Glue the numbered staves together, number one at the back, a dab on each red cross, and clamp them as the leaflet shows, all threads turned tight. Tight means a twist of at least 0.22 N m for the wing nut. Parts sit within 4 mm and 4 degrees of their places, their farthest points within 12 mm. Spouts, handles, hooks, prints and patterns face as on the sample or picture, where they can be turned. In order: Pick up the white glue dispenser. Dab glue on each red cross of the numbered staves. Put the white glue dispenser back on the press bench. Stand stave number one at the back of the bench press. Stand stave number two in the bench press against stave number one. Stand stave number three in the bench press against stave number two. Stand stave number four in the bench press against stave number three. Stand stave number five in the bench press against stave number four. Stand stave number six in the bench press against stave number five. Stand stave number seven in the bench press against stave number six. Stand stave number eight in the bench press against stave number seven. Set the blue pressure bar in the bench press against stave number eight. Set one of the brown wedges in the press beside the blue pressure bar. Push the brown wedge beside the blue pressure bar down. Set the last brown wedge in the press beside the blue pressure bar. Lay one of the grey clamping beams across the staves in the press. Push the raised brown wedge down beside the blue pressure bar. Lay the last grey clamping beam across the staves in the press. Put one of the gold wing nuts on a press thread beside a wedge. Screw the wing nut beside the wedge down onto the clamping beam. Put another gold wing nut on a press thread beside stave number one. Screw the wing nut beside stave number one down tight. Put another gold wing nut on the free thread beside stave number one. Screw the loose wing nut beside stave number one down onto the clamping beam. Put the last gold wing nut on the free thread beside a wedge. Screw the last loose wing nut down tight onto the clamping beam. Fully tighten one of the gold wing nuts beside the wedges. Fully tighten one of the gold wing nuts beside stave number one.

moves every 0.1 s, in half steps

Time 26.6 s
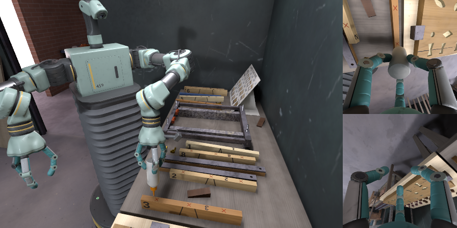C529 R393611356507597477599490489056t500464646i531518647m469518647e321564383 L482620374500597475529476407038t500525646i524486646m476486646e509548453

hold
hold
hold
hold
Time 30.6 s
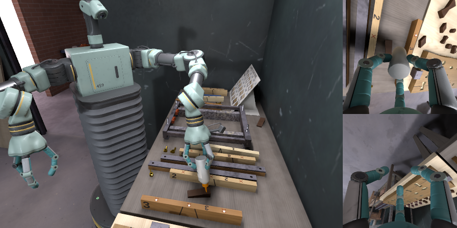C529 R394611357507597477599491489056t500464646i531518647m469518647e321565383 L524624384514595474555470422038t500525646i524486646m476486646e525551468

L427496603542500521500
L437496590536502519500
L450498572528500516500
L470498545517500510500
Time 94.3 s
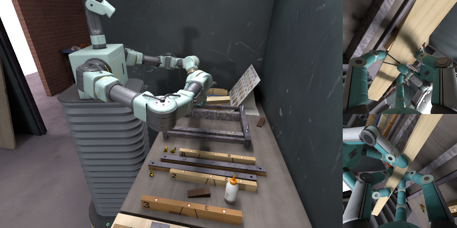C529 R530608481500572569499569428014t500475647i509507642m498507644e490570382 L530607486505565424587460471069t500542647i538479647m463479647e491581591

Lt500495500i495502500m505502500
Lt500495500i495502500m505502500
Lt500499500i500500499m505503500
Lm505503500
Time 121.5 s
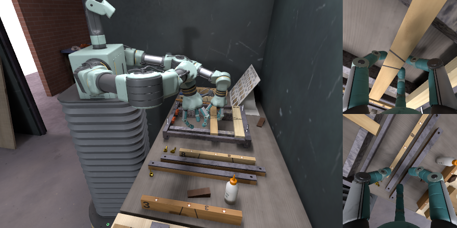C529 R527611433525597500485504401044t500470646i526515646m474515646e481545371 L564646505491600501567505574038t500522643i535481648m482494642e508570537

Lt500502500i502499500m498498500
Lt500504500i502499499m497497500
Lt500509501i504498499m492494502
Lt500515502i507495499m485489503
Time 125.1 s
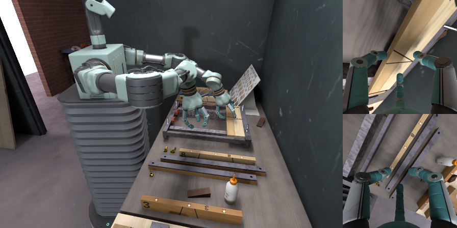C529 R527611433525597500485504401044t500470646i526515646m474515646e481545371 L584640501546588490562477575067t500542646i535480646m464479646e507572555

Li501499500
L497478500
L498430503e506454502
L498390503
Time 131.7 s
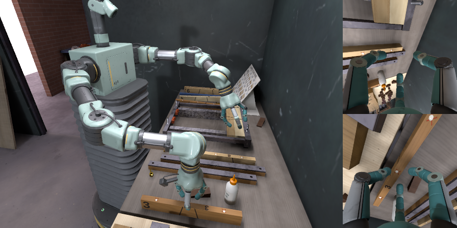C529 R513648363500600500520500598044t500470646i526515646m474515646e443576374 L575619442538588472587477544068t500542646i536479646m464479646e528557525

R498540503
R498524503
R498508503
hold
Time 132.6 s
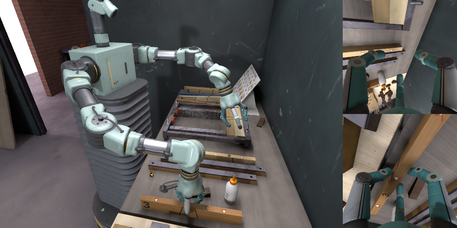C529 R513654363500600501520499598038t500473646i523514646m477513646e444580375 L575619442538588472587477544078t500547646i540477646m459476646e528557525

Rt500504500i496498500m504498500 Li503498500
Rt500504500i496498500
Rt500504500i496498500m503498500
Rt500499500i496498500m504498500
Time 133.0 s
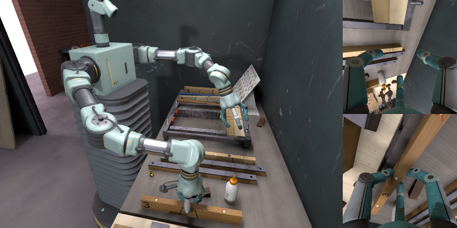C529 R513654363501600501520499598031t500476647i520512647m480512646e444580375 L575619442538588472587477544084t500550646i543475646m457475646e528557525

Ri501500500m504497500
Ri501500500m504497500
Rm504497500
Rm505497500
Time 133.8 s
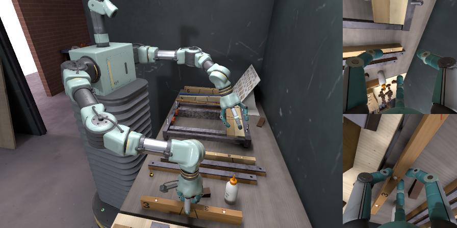C529 R513654363501600501520499598027t500473647i520512647m488509648e444580375 L575619442538588472587477544084t500550646i543475646m457475646e528557525

Rm506495499
Rm506495499
Rm507494499
Rt500505498i496497498m506494496
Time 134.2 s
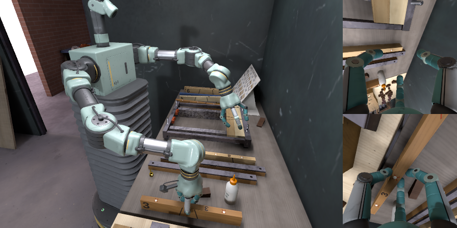C529 R513654363501600501520499598025t500473647i520512647m492507649e444580375 L575619442538588472587477544084t500550646i543475646m457475646e528557525

Rt500512496i488492494m513490490
Rt500518492i481489489m519486484
Rt500519492i483490490m517484485
R498488503t500520491i489492494m513484488 L483482510494512508500
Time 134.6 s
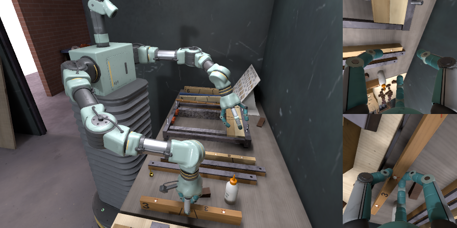C529 R513654363500600501520499598014t500474646i510507642m498507645e444580375 L575619442537589472587477544084t500550646i543475646m457475646e528557525

R498478503i491492495m512484489 L456452523483536520500
R499460504i489492493 L431430537473558527500
R498444506t500519492m511483489 L414426544468570526500
R498426506 L401440547467574521500
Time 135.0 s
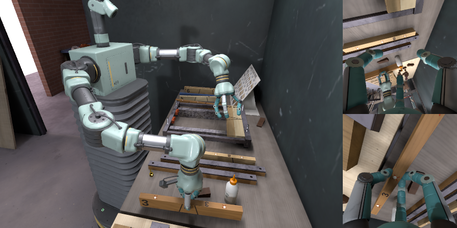C529 R513647363501600500520499598014t500474646i510507642m498507645e443577374 L561608447509586449599496511084t500550646i543475646m457475646e531557541

R496416502 L397452543467576511500
R494408498503490500500m510482490 L393466541467576498500
R486406492507476498500 L395476539467574488500
R478410489509460494500 L396484541467572478500
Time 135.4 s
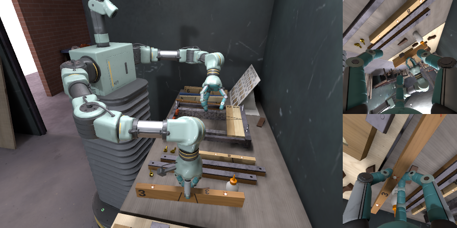C529 R511631362501600503511497599013t500474647i509507642m498506645e441568370 L541601454483574435593491465084t500550646i543475646m457475646e530563558

R474416496510450493500 L400488539467570471500
R474420508511444491500i489492493m509481489 L408494534468562469500
R476424522511442488500 L424496529473552473500
R478428533509442487500 L449498519480536480500
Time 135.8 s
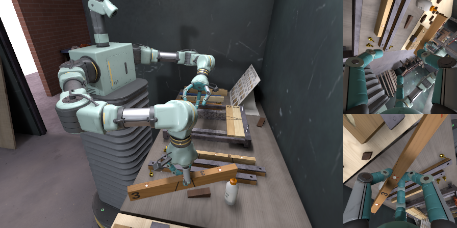C529 R507617364505599511474491596013t500474647i509506642m497506645e434560366 L525600459470565430570465437084t500550646i543475646m457475646e528569568

R479434542509442487500 L475498511
R481440550511444485500 L491500506497506498500
R482448559509444484500t501520491m508481489
R483454564509444481500
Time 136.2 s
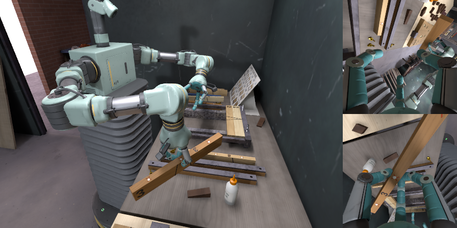C529 R504606373509598520440490579013t500474647i509506642m497506645e428555364 L523600460468564430566462435084t500550646i543475646m457475646e527570570

R485460568509444481500t501520491m507480490
R488464571507444480500t500519492m517486486
R491468573507444480500
R493474577506446478500
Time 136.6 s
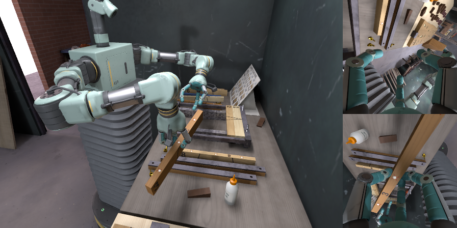C529 R502600387513595528414496552013t500474647i509506642m498506645e425554362 L523600460468564430566462435084t500550646i543475646m457475646e527570570

R496478576508446476500
R496484576506446475500
R498486578504448474500 L497496500
R499490579503448472500
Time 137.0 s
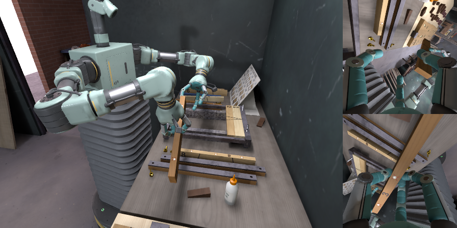C529 R502598401517591537402510519013t500474647i509506642m498506645e424556362 L523600460468564430566462435084t500550646i543475646m457475646e527570570

R504492580504448471500
R507496579504448471500
R509498576502450470500
R511502577504450468500m514485487
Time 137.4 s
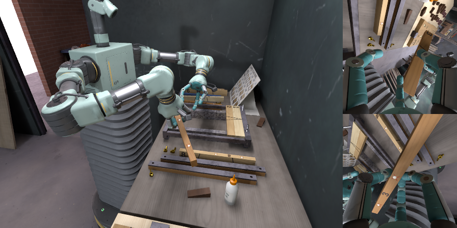C529 R504598416520587545405529486013t500474647i509506642m498506645e427560363 L523600460468564430566462435084t500550646i543475646m457475646e527570570

R513504577502452467500
R516508576500452466500
R519510573502452464500
R523514571500452463500
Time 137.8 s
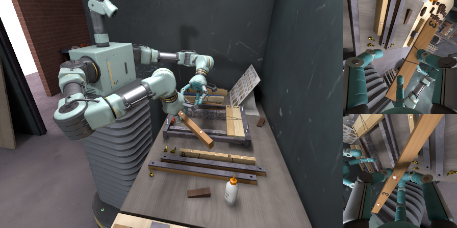C529 R507600430524582553423549459013t500474647i509506642m498506645e432565366 L523600460468564430566462435084t500550646i543475646m457475646e527570570

R524518569500454463500
R529520566499456460500
R533524564499456460500
R534524555498460462500
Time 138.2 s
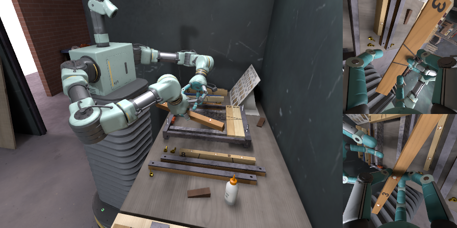C529 R513605443527576560453564440013t500474647i509506642m498506645e438571370 L523600460468564430566462435084t500550646i543475646m457475646e527570570

R530522544499466467500m514484487
R522516528499478477500
hold
hold
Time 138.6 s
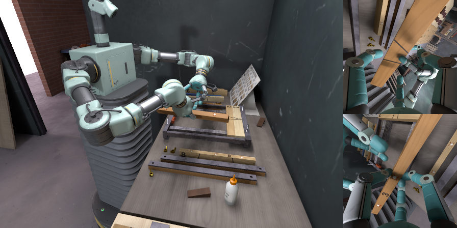C529 R518608448528572563470569434013t500474647i509506642m498506645e442576373 L523600460468564430566462435084t500550646i543475646m457475646e527570570

R497496500501500498500
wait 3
Rm513483487
L497498500
R496496499 L498500496
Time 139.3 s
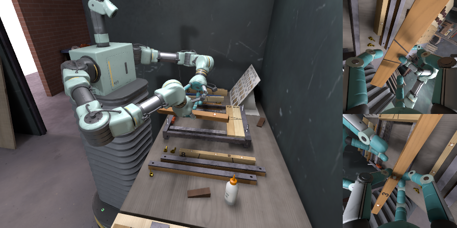C529 R518608448528572563470569434013t500474647i509506642m498506645e442576373 L523600460468564430566462435084t500550646i543475646m457475646e527570570

hold
hold
hold
R497496500 L489508487499498494500
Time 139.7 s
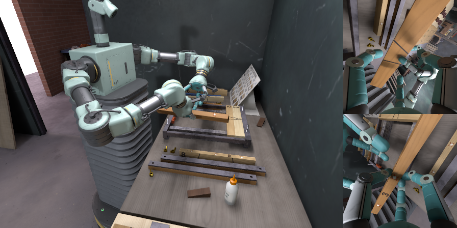C529 R517608448529572563470569434013t500474647i509506642m498506645e442576373 L523601459468564430566462435084t500550646i543475646m457475646e527571569

L480520476498494489500
L476530465
L479528465
L486518475
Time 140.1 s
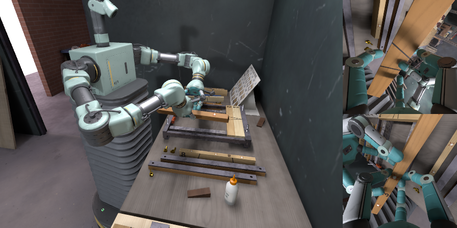C529 R517608448528572563470569434013t500474647i509506642m498506645e442576373 L520606454473565429565458437084t500550646i543475646m457475646e528573565

hold
hold
Rm512482487
hold
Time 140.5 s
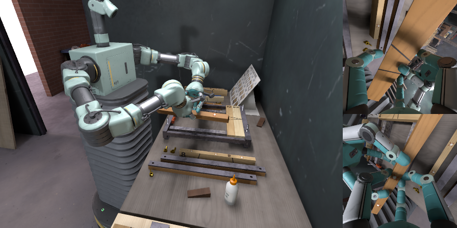C529 R517608448528572563470569434013t500474647i509506642m498506645e442576373 L520607452473565429566459437084t500550646i543475646m457475646e528574564

hold
L497498500t500496500i496502500m504502500
Lt500495500i496503500
Lt500495500i496503500m504503500
Lt500495500i496503500m504503500
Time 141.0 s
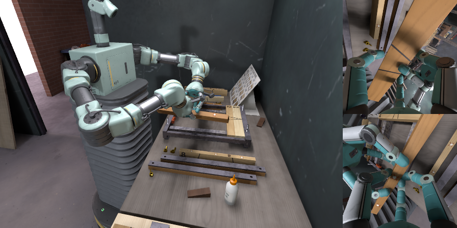C529 R517608448529572563470569434013t500474647i509506642m498506645e442576373 L520607452473565429566458437076t500546646i540477646m460477646e528574564

Lt500495500i496502500m504502500
Lt500495500i496502500m504502500
Lt500501500i500499500m504502500
Lm504502500
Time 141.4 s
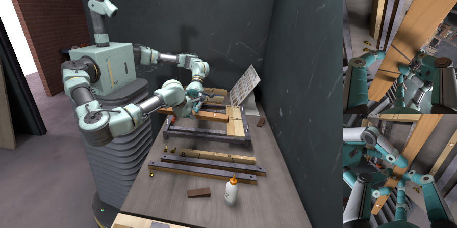C529 R517608448528572563470569434013t500474647i509506642m498506645e442576373 L520607452473565429566458437070t500543647i538478647m463480647e528574564

Lm505502500
hold
Lt500495499i495504499m505502499
Rm512481487 Lt500488498i486509497m513507496
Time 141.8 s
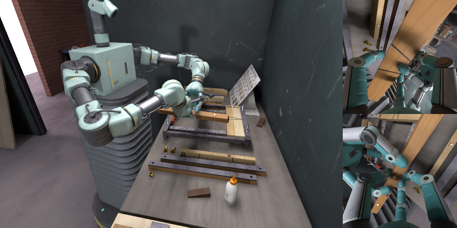C529 R517608448529572563470569434013t500474647i509506642m498506645e442576373 L520607452473565429566458437067t500542646i538478646m466482646e528574564

R497496500 Lt500482496i477513494m521511493
Lt500483496i477514493m521510493
Lt500483496i474516492m520507494
Li473518491m518502495
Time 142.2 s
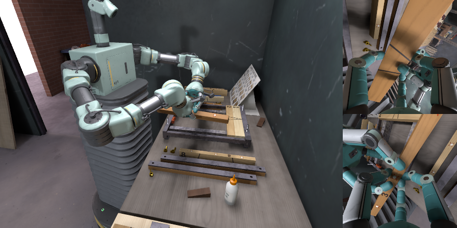C529 R518608448528572563470569434013t500474647i509506642m498506645e442576373 L520607452473565429566458437054t500534645i537477646m474492644e528574564

Li475517492m516499496
Lt500488496i476519492m516497496
Lm517496496
hold
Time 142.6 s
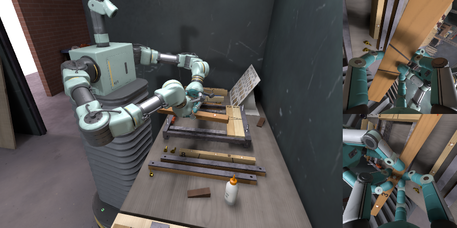C529 R518608448528572563470569434013t500474647i509506642m498506645e442576373 L520607452473565429565458437054t500533645i538477646m474492644e528574564

Rt500510496i494496496m507492494
Rt500500499i499500500m500499500 Li475519491m517495495
Rt500498500i501501500m499501500
Rt500498500i502501500m498501500
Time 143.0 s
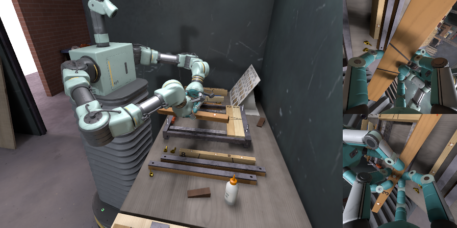C529 R518608448529572563470569434017t500471647i510507643m496507646e442576373 L520607452473565429566459437053t500532645i540477647m476489644e528574564

Rt500497500i503501500m497501499 Li472516491m514504494
Rt500493500i509504502m488505500
Ri512506503m476509500
Rt500498500i511506503m480507501
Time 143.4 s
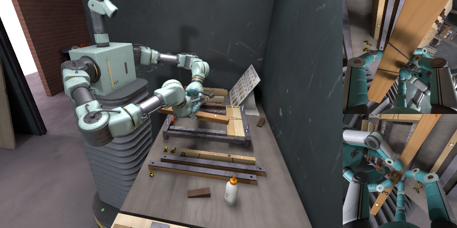C529 R517607447529572563470570435038t500465647i519511645m481513646e442576373 L520607452473565429566459437050t500529644i540476647m477494643e528574564

Rt500503500i508504502m488504501 Lm514499496
Rt500505500 Li472518491
R495492496 Lm514498496
R489482487
